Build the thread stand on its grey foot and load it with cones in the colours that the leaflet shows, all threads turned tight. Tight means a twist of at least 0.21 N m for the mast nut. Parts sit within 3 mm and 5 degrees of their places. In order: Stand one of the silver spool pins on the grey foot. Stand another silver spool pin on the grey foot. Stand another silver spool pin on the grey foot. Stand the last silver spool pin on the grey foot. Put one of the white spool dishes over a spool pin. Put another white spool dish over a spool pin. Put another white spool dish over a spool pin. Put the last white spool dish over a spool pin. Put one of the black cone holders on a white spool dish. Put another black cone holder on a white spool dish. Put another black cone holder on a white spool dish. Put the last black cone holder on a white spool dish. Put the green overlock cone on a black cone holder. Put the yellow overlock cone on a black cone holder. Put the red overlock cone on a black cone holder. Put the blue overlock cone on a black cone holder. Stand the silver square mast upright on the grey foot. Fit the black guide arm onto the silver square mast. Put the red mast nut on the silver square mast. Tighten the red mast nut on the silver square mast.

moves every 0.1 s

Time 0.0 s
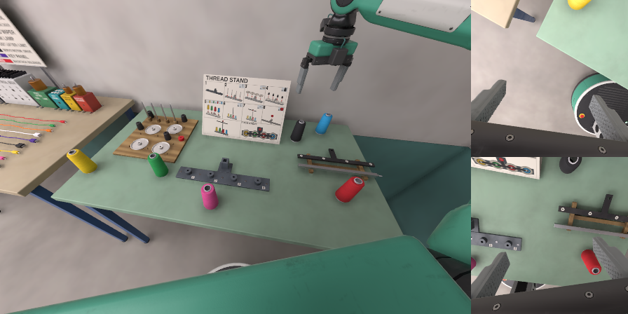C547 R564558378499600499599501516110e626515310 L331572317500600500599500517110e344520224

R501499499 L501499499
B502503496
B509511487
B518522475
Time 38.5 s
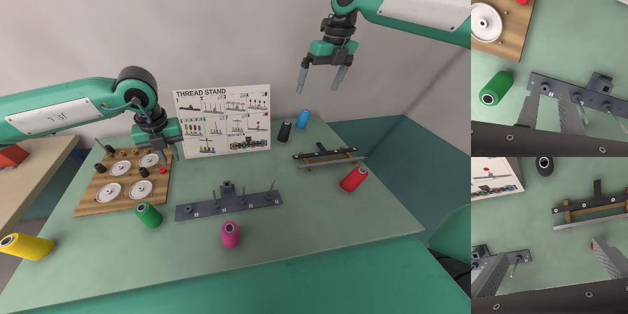C547 R564558378499600499599501516110e626515310 L447590332500600500595500532024e364544294

L449496522500495500500
L449497522501494500500
L450499522501494501500
L450500523500494501500e486502481
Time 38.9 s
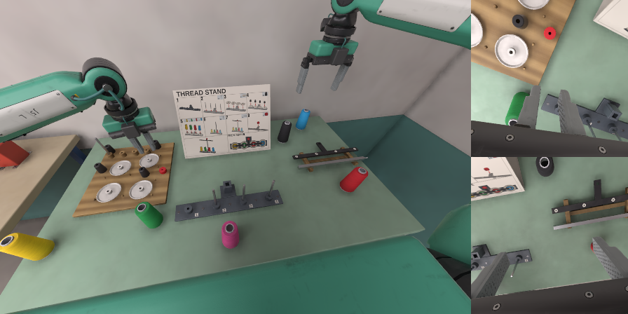C547 R564558378499600499599501516110e626515310 L425590341500600500592500540024e355547283

L450501523500495500500e489502484
L451501522500495500500e491502486
L450502522500494501500
L451502522501494501500
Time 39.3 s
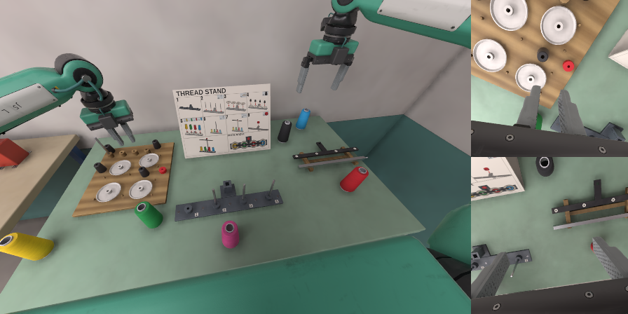C547 R564557378499600499599501516110e626515310 L405590351500600499588500547024e351547276

L451503523501495500500
L451505523501495500500
L450506522500494501500
L451507522500494501500
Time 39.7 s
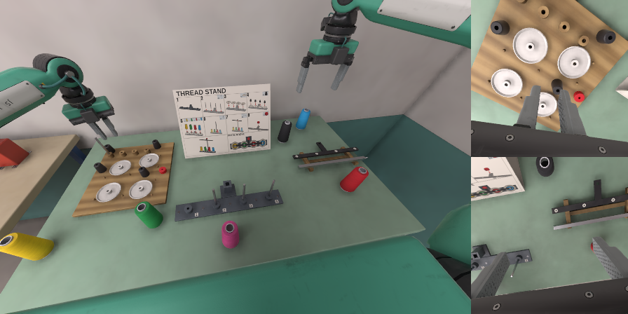C547 R564557378499600499599501516110e626515310 L384593360500600499584500554024e350549274

L452508522501495500500
L452509523501495500500
L453511522501495501500e507502513
L455513522500495501500e510501516
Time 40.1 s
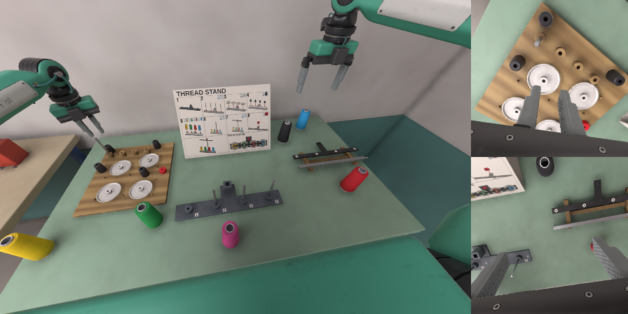C547 R564558378499600499599501516110e626515309 L363598370501600500580500560024e351551277

L460515519501495501500
L471517514501496501500
L483514508501497501500
L494507503
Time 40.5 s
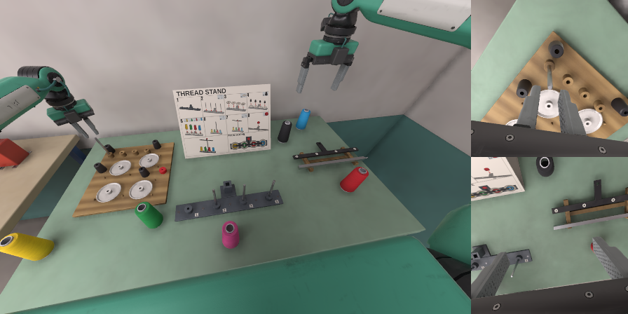C547 R564557378500600499599501516110e626515309 L352604375500600500577500564024e354553281

hold
hold
L501499500500500500500
L500499500
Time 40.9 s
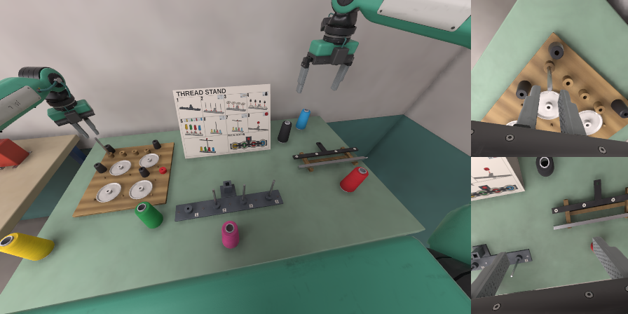C547 R564557378499600499599501516110e626515310 L352604375500600500577500564024e354553282

hold
L501501499
L501509499
L501516499
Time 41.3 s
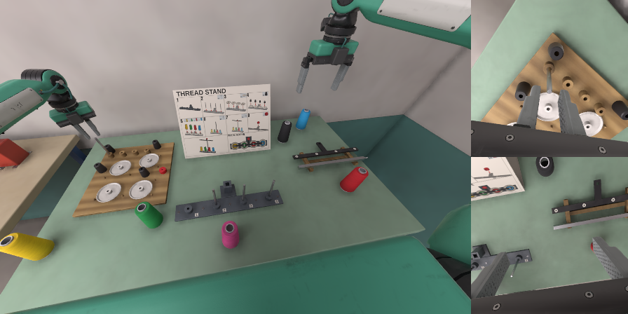C547 R564557378499600499599501516110e626515310 L352607375500600500577500564024e354554282

L500520499
L500518499
L500514499
L501509499
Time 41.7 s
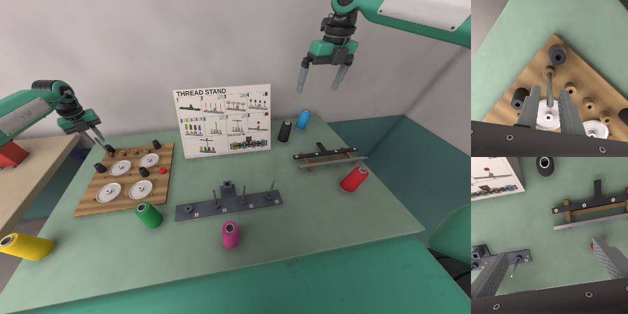C547 R564557378500600499599501516110e626515309 L352614375500600500577500564024e354557282

L501504499
hold
hold
L500498499500500500476
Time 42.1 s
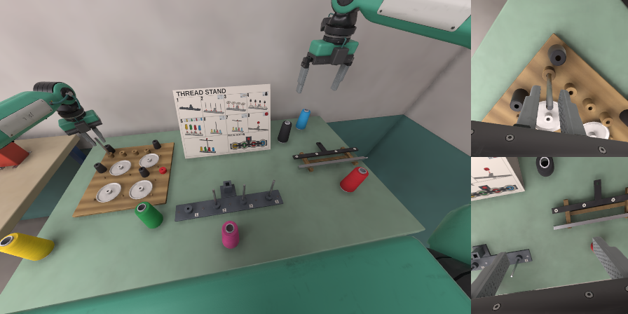C547 R564557378499600499599501516110e626515309 L352615375500600500577500564023e354558282

hold
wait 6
L501499499
hold
hold
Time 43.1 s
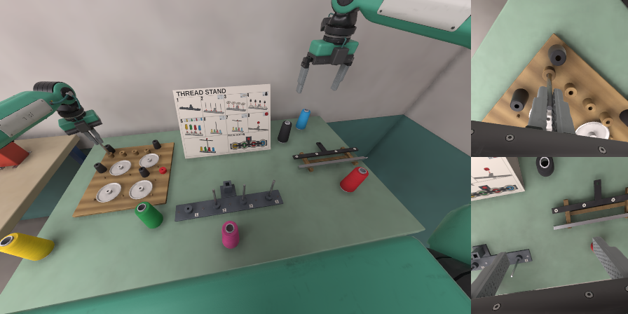C547 R564557378499600499599501516110e626515309 L352615375500600500577500564007e354557282

L501487498
L503475497
L510470493500501500500
L520474488500502500500
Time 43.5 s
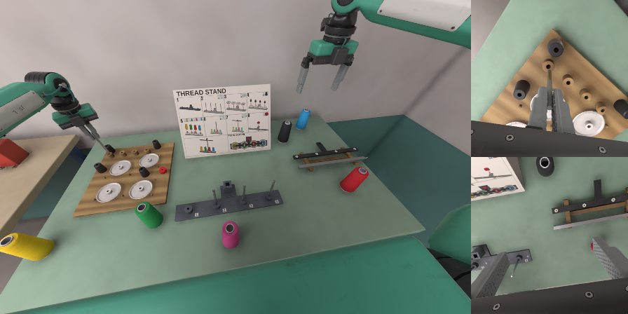C547 R564557378500600499599501516110e626515309 L355606374500600500577500563007e353555280

L531480480500502500500
L541485474500503500500
L545490470500503499500
L547492470499503499500
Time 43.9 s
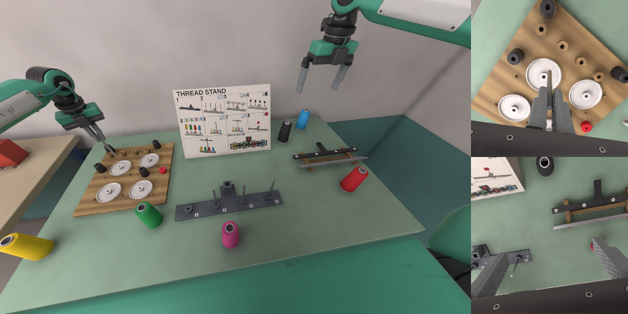C547 R564557378499600499599501516110e626515310 L369601365499600501579500561007e349553273

L549494469499503499500e495495490
L548495470499504500500e497496494
L548496470500504500500e498498496
L548497470499503499500
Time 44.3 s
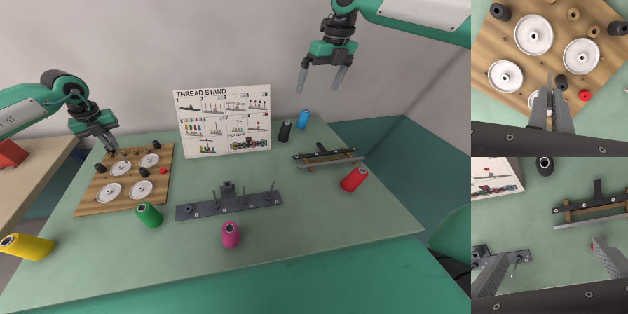C547 R564558378499600499599501516110e626515310 L392599351499600501583501556007e347552270

L548498469499503499500
L548499469499503499500
L549500469500504500500
L549500470500504500500
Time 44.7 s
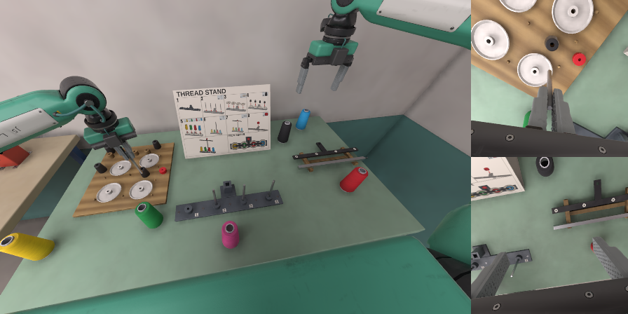C547 R564558378499600499599501516110e626515310 L411599339499600501586501552007e348552271

L549501470499503499500
L548501469499503499500e511496518
L548502469499503500500
L548503469500503500500
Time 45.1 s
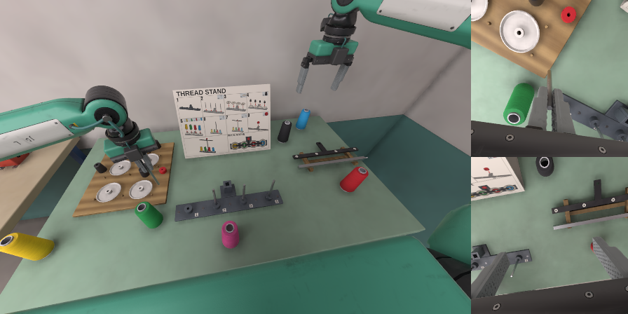C547 R564557378500600499599501516110e626515310 L431599327499600500588501548007e352550278

L549505470500504499500
L548507470500504499500
L545510471499503500500
L540513474499503500500
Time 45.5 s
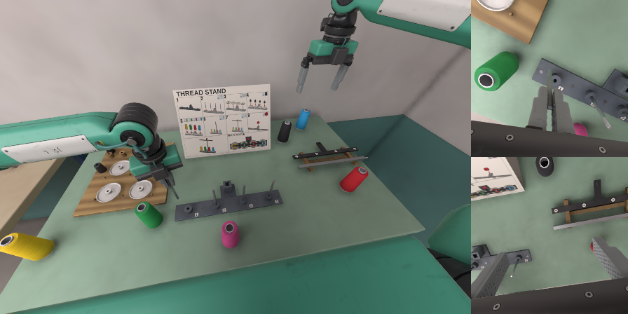C547 R564557378499600499599501516110e626515310 L451603315498600500590502544007e360551290

L527516482e517507520
L514517490500501499500e509508510
L504512496e503505503
hold
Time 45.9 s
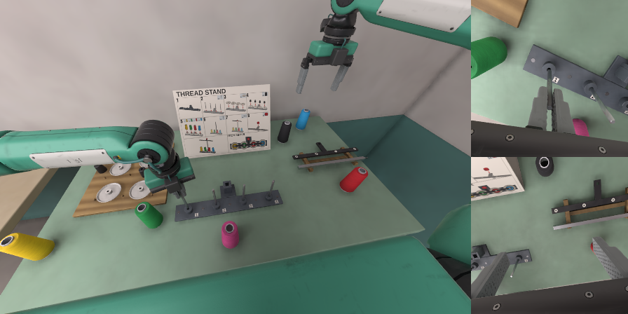C547 R564558378499600499599501516110e626515310 L456609312499600500591501542007e365554296

L499499499
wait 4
L499500499
hold
L499500499
hold
hold
L500504499
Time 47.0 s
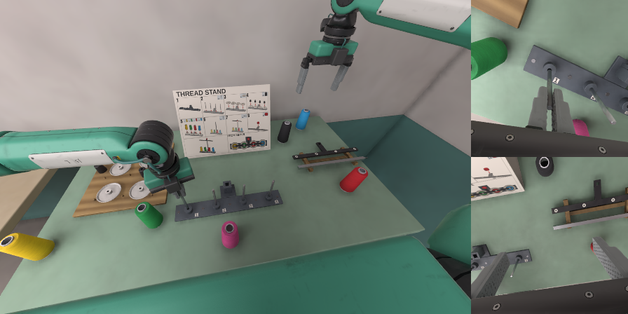C547 R564558378499600499599501516110e626515310 L456610312499600500591501542007e365554295

L500508499
L499511499
L499510499
L500510499
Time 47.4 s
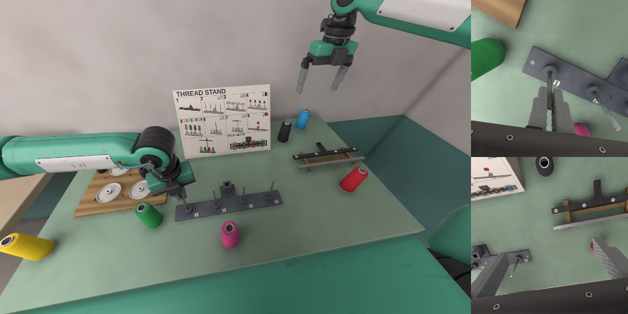C547 R564558378499600499599501516110e626515310 L456614311499600499591501542007e365556295

L500509499
L500506499
hold
hold
L499502499
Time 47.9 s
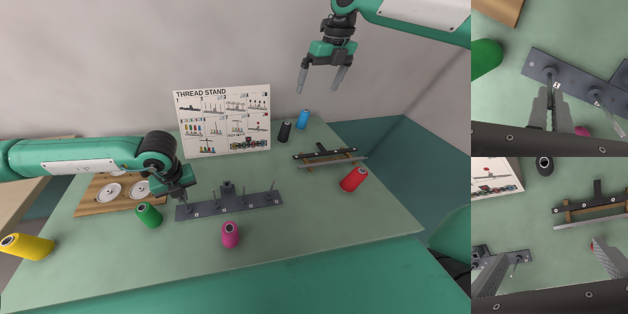C547 R564558378499600499599501516110e626515310 L456616312499600500591501542007e365558296

L499499499
hold
hold
L500499499
L500500499500500500517
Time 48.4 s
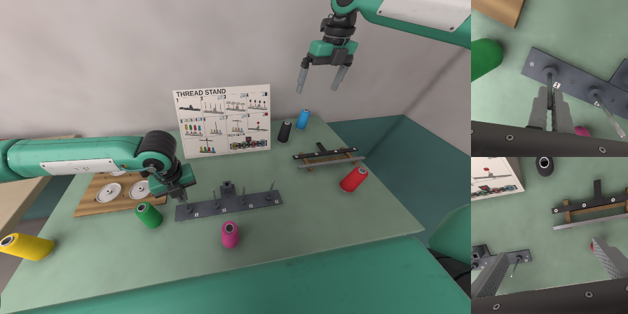C547 R564558378499600499599501516110e626515310 L456616311499600500591501542007e365558296

hold
hold
hold
L500498499
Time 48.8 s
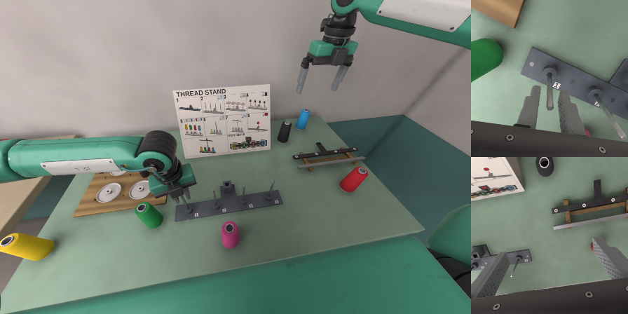C547 R564558378499600499599501516110e626515310 L456616311499600499591501542024e365558296

L499490499
L499479499499500499500
L494469501497500498500
L486463503494500497500
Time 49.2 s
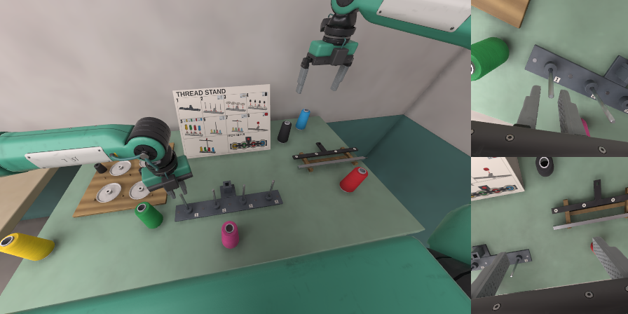C547 R564558378499600499599501516110e626515310 L454607312501600497591501542024e364554294

L474471508493500497500
L463484513492500496510
L456501516492500496500
L454512517492500496500e478510470
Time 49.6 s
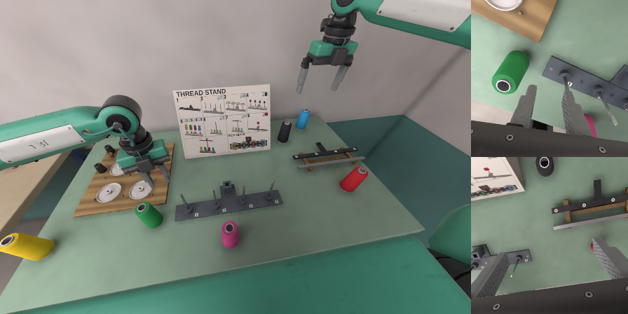C547 R564558378499600499599501516110e626515310 L439602318507599485591500542034e355554283

L454520516491500496500e483511475
L456524516491500496500
L458528515492500497500
L459529515492500497500
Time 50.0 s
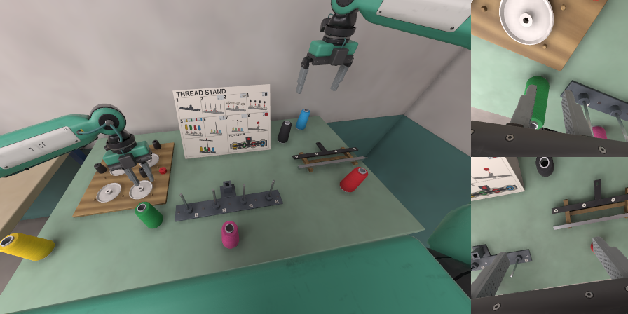C547 R564558378499600499599501516110e626515310 L421613325513595472591500542034e349559274

L461531514492500497500
L464532513492500496500
L472529510494500497500
L481523507496500498500
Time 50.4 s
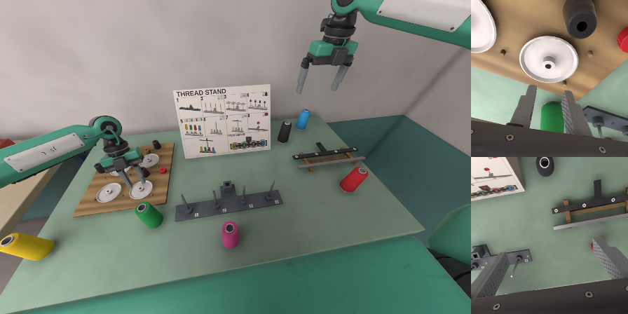C547 R564558378499600499599501516110e626515310 L408624329518591462591499542034e348565271

L490513503
L497504501499501500500
L500499500
hold
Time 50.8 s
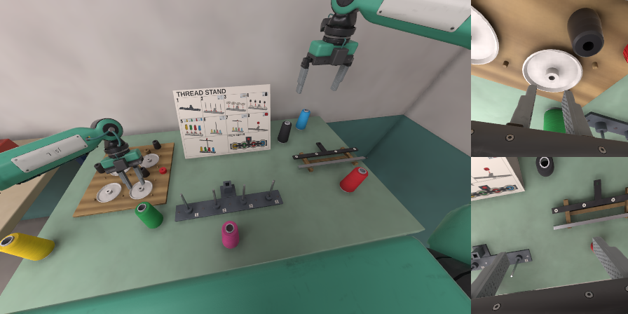C547 R564558378499600499599501516110e626515310 L406628330519590460591500542034e349566272

hold
hold
hold
L501499499
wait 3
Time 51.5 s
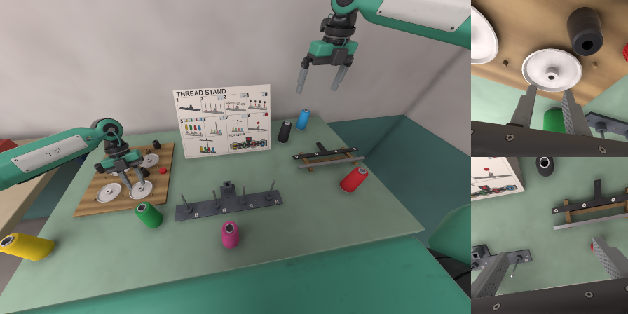C547 R564558378499600499599501516110e626515310 L406628330518590460591500542034e349566272

L500508499e501499502
L501516499e502503503
L501518499
L500515499
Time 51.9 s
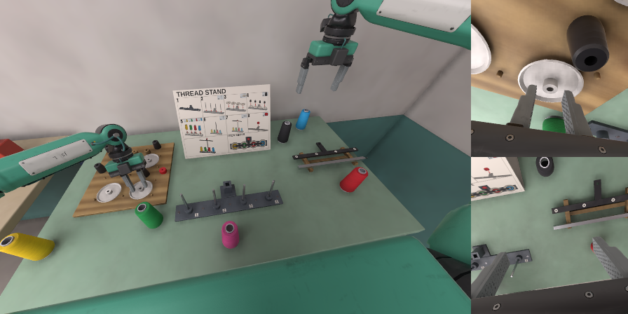C547 R564558378499600499599501516110e626515310 L406633330518590460591500542034e349567273

L500508499
hold
hold
L500499500501499500466
hold
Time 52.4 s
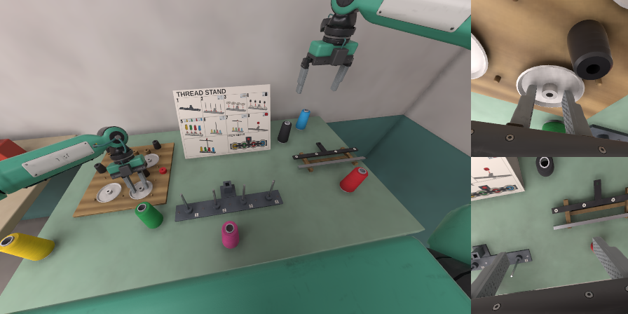C547 R564558378499600499599501516110e626515310 L406635330519590460591500542034e349568273

L500499499500500500500
hold
hold
hold
L501486499
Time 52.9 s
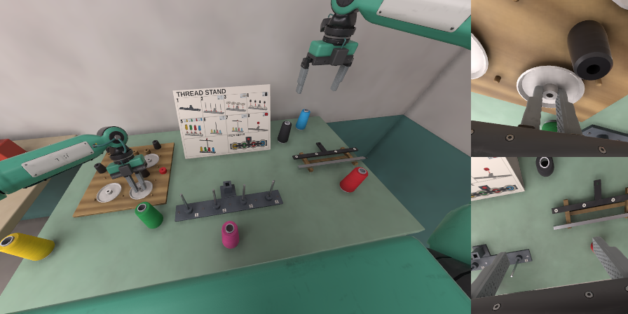C547 R564558378499600499599501516110e626515310 L406635330519590461591500542018e349568273

L505473499
L517462498
L531460497
L542463496
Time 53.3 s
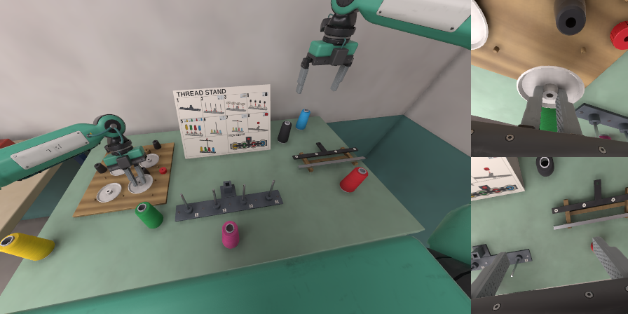C547 R564558378500600499599501516110e626515310 L411624330519590461591500542018e350564275

L548470496e514489524
L552475495
L553478495
L554481495
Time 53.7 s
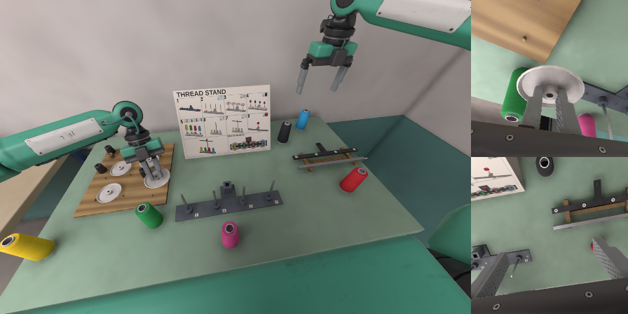C547 R564558378499600499599501516110e626515310 L434611329518590461591500542018e357561285

L555483496
L555485496500500500500e531494534
L555487495e533491533
L556487495
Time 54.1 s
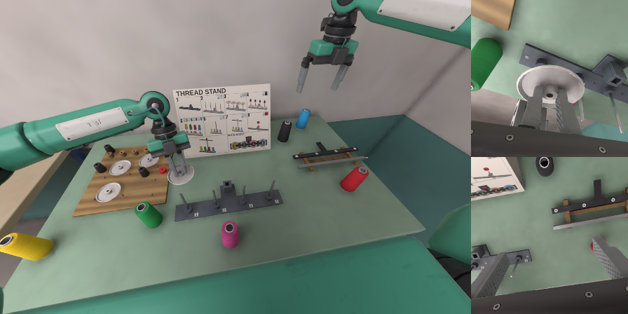C547 R564557378500600499599501516110e626515310 L454605328517590461591501542018e368557299

L556488495
L556490495
L557491495
L555492495
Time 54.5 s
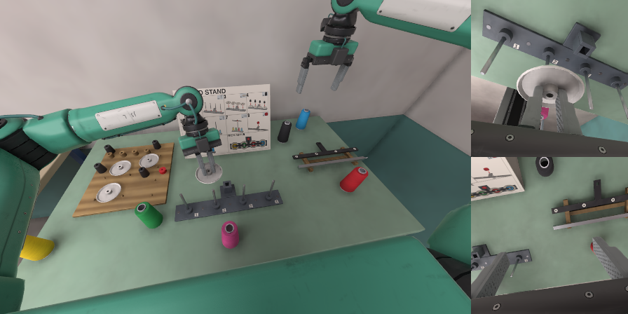C547 R564558378499600499599501516110e626515309 L480600326517590461591501542018e385556311

L555493495e546493523
L556494495
L556496495
L555498495
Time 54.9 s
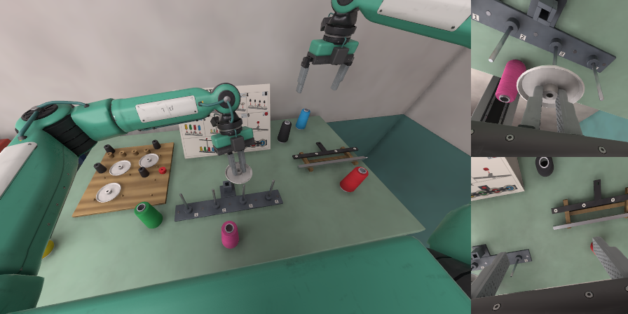C547 R564557378499600499599501516110e626515309 L504598324517590461591501542018e405553321

L555499495
L553503495500499500500
L548508496
L533514497
